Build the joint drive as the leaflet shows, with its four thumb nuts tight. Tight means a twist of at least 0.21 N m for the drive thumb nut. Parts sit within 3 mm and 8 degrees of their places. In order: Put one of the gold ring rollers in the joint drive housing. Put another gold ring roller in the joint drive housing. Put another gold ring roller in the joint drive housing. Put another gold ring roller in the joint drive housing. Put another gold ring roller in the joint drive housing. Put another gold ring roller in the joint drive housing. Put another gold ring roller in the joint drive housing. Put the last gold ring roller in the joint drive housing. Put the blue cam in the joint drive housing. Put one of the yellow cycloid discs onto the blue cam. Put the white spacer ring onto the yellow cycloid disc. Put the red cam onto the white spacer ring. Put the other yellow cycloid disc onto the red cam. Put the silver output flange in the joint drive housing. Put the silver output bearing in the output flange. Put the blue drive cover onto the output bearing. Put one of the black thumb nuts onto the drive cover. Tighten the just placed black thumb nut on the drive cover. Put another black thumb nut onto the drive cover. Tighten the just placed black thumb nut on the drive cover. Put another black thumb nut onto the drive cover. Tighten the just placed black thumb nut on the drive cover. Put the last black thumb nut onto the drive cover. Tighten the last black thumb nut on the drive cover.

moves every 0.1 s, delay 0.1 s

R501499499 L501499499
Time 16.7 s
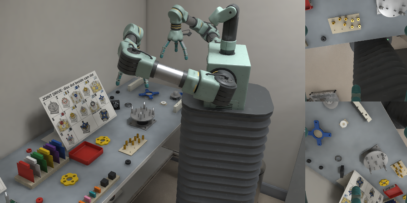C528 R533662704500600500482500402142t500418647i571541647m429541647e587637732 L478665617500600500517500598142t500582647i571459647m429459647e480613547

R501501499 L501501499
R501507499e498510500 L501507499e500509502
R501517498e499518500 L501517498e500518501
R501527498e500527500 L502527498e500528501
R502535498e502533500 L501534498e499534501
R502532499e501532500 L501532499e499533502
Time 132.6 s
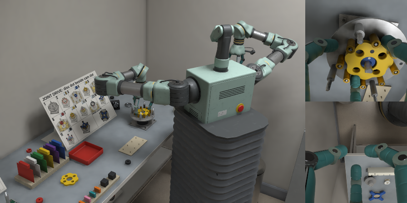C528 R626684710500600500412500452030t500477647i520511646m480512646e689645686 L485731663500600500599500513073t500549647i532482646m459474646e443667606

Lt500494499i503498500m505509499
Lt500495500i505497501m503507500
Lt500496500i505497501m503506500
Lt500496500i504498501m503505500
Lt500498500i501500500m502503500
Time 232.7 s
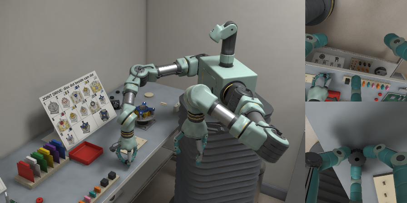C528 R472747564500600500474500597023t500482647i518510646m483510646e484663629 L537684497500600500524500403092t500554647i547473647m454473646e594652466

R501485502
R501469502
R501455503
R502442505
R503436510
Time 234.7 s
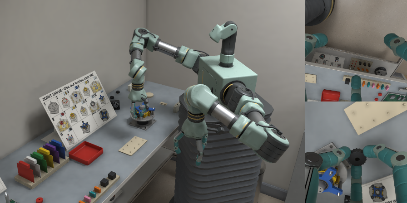C528 R482714622499600500400499493023t500482647i518510646m483510646e487632689 L537684497500600500524500403092t500554647i547473647m454473646e595652466

R511500558500460500500
R509500545500469500500i493497497
R506500532500478500500
R504499518501488500500
hold
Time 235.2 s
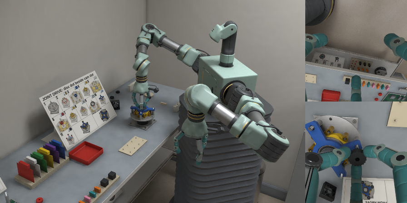C528 R486714645500600499418499443023t500482647i518510646m483510646e498632711 L538684497500600500524500403092t500554647i547473647m454473646e595652466

hold
hold
hold
hold
R499502497500499500500
R498504493500497499500
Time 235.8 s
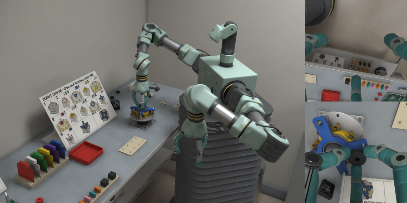C528 R487714646500600500419500441023t500482647i518510646m483510646e498632711 L537684497500600500524500403092t500554647i547473647m454473646e595652466

R497508490
R497510491500497500500
R498508494
hold
hold
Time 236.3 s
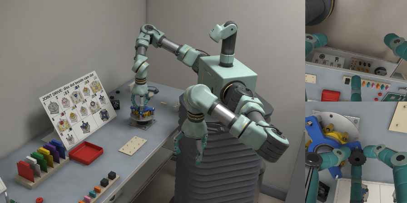C528 R485717642500600500421500438023t500482647i518510646m483510646e495633708 L537684497500600500524500403092t500554647i547473647m454473646e595652466

hold
hold
hold
R502499502
R502500503
R502501503
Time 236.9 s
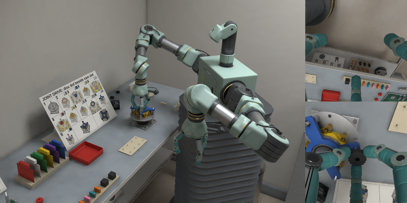C528 R485718642500600500422500438023t500482647i518510646m483510646e495633708 L537684497500600500524500403092t500554647i547473647m454473646e595652466

R502503502
R501505502
R501506501
R501506501
R501505501
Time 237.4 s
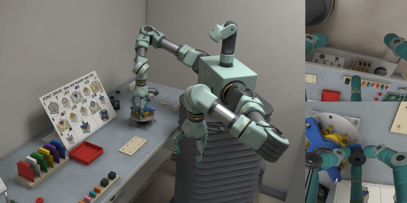C528 R486720643500600500422500438023t500482647i518510646m483510646e494634708 L537684497500600500524500403092t500554647i547473647m454473646e595652466

R501504501
hold
Ri493496497m506495497
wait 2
R501500501500522500500i492496497m508495497
R501500501500545500500i491496496m508495496
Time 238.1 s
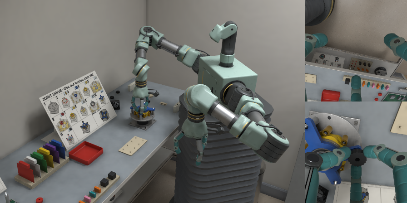C528 R486721643500600500422500438023t500482646i518510646m482510646e494635707 L537684497500600500524500403092t500554647i547473647m454473646e595652466

R501500501500564500500t500506498
R501500501500571500500
R500500501500573500500
R500500501500574500500e498512503
R500500502500574500500
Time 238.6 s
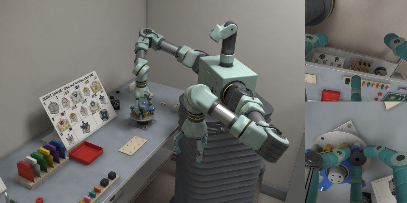C528 R486721643500600500400500508023t500482647i518510646m483510646e493639709 L538684497500600500524500403092t500554647i547473647m454473646e595652466

R500500502500573500500
R500500502500573500500
R500500502500573500500
R501500502500574500500e499512503
R501500502500574500500
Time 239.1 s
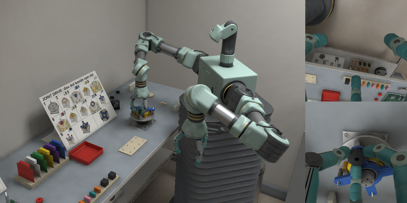C528 R486721642501600500453500588023t500482647i518510646m483509646e493644710 L538684497500600500524500403092t500554647i547473647m454473646e595652466

R501500502500574500500m507497497
R501500502500573500500
R501500502500573500500
R501500503500573500500
R502500502500573500500e499512501
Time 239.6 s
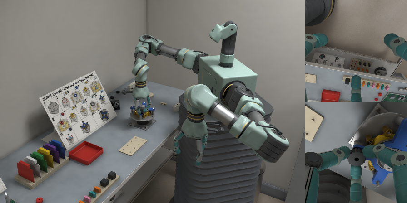C528 R485721642500600500558500581023t500482647i518510646m483510646e493650711 L537684497500600500524500403092t500554647i547473647m454473646e595652466

R502500502500573500500
R502500502500573499500
R502500502500573499500
R502500502500574499500
R502500501501574499500
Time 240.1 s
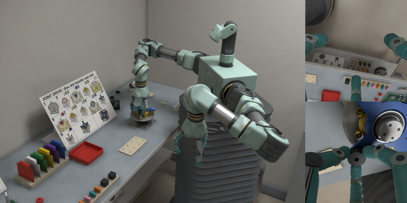C528 R485721642500600499600500505023t500482647i517510646m483510646e493654712 L537684497500600500524500403092t500554647i547473647m454473646e595652466

R502500501500573500500t500507497i493497497m507496497
R502500501500573500500
R502500501500573500500e499513498
R502500500500573499500
R502500500500573499500
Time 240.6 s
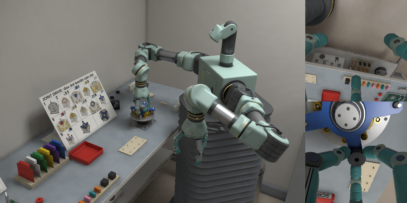C528 R485721643500600500557500418023t500482647i517510646m482510646e493660712 L537684497500600500524500403092t500554647i547473647m454473646e595652466

R502500500500569500500
R501500500500551500500
hold
R501500500
hold
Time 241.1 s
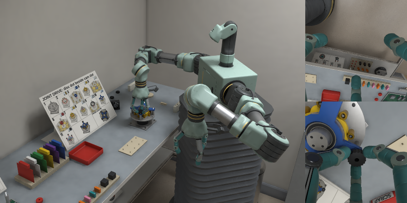C528 R485721643500600500478501402023t500482647i517510646m482510646e493665712 L537684497500600500524500403092t500554647i547473647m454473646e595652466

hold
hold
Rt500504499i496498499m504498499
R501500500500494500500t500499500i499500500m501500500
R501500500500476500500t500498500i501501500m499501500
R501500500500455500500t500497500i502501500m498501500
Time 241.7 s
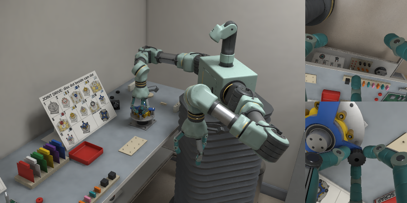C528 R485721643501600501481501402025t500480647i518511646m481510647e493665712 L537684497500600500524500403092t500554647i547473647m454473646e595652466

R501500500499438500500t500497500i504502500m497502500
R501498500499430500500t500497500m497502500
R501499501499427500500i502501500m499501500
R501498501500426500500t500497500i500499500e499483498
R501499501500426500500i500500501
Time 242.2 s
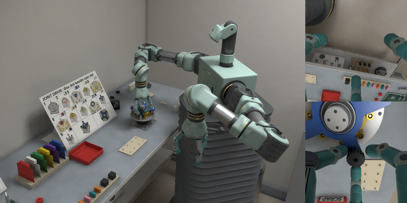C528 R486722642501600500566500425032t500476647i521512646m479512647e493660712 L537684497500600500524500403092t500554647i547473647m454473646e595652466

R501499501500426501500m499500500
R501499501500426500500
R501499501500426500500
R501498500500426500500e499483496
R500499500500426500500
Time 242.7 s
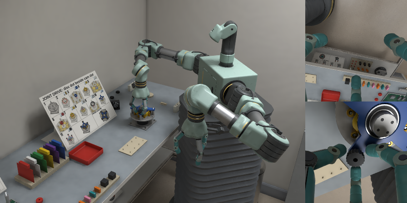C528 R486722642501600500600499507034t500475647i521512647m478512647e493655712 L537684497500600500524500403092t500554647i547473647m454473646e595652466

R500498501499426500500
R500499501499426500500
R501499501499426500500
R501499501500426500500
R501499501500426500500e500484496
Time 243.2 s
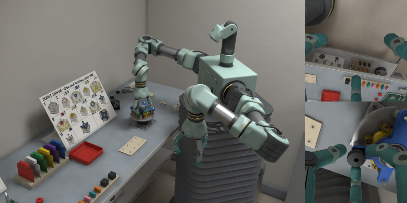C528 R485722642501600500546500589034t500475647i521512647m478512647e493649711 L537684497500600500524500403092t500554647i547473647m454473646e595652466

R501499501500426500500
R501499501500426500500
R501498501500426500500
R501498501500426500500
R501499501499426500500
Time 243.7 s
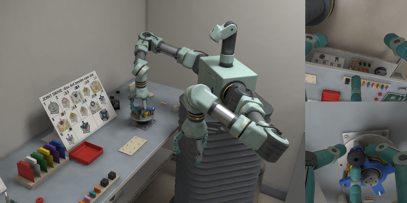C528 R485722642501600501449500586034t500475647i521512647m478512647e493644709 L537684497500600500524500403092t500554647i547473647m454473646e595652466

R501499501499426500500
R501499501499426500500
R501499501500426500500e500486493
R501499501500426500500
R500499500500426500500
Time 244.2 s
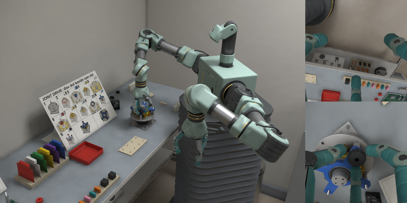C528 R486722642500600500400500491034t500475647i521512647m478512647e493638708 L537684497500600500524500403092t500554647i547473647m454473646e595652466

R501499500500430500500t500506500i496497500m504498500
R500499501500448500500i495497500m505498500
R501499501500469500500t500507500i495497500
R501499501500487500500i495497500m505498500
Rt500503498i497498498m503499499
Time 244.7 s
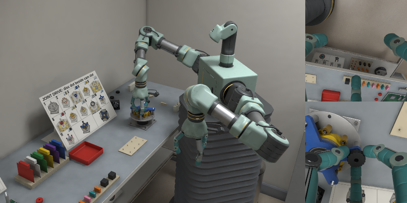C528 R486722642501600500426501433025t500480648i518510647m481510647e494635707 L537684497500600500524500403092t500554647i547473647m454473646e595652466

Rt500506497i493495496m507496497
Rt500510495i489493493m511494494
Rm511494494
hold
R501498501500512500500
R501498501500534500500
R501498501500555500500
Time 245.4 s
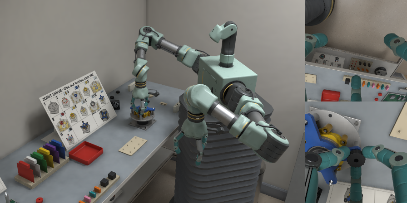C528 R485722642501600500426501432023t500481647i517509646m483510646e493635706 L537684497500600500524500403092t500554647i547473647m454473646e595652466

R501498501500568501500
R501498501500573501500e499508504
R501498501500574501500
R501498501500574500500
R501498501500574500500
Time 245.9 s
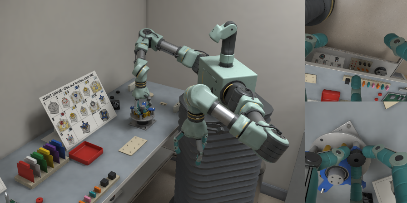C528 R485722642500600500401500511023t500481647i517509646m483510646e493639708 L537684497500600500524500403092t500554647i547473647m454473646e595652466

R501498501499574500500
R501498501500575500500
R501498501500575500500
R501498501500575500500
R501498501500574500500e499511502
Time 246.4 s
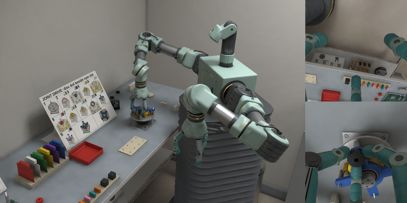C528 R485722642501600500457500590023t500481647i517509646m483510646e493644710 L537684497500600500524500403092t500554647i547473647m454473646e595652466

R501498501500574501500
R501497501500574500500
R501498501500574500500
R501497501500574500500
R502498501500575500500i488495495m509493495
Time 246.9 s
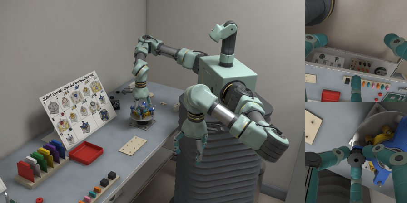C528 R485722642500600500555500584023t500481647i517509646m483510646e493649711 L537684497500600500524500403092t500554647i547473647m454473646e595652466

R502498501500575500500
R502497501500575500500e500511502
R502497501500574500500
R502497500500574500500
R501497500500574500500
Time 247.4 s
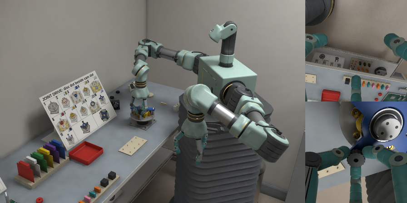C528 R485722643500600500600500497023t500481647i516510646m482509646e493655712 L537684497500600500524500403092t500554647i547473647m454473646e595652466

R501497500500574500500
R501498500500574500500
R501498500500574500500
R501497500500575500500e499513498
R501497501500575500500
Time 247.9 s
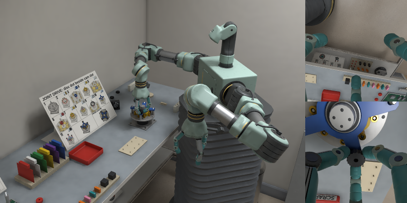C528 R485722642500600500550500413023t500481647i516510646m482509646e493661712 L537684497500600500524500403092t500554647i547473647m454473646e594652466

R501497501500562500500
R501497501500540500500
Ri490493495
hold
hold
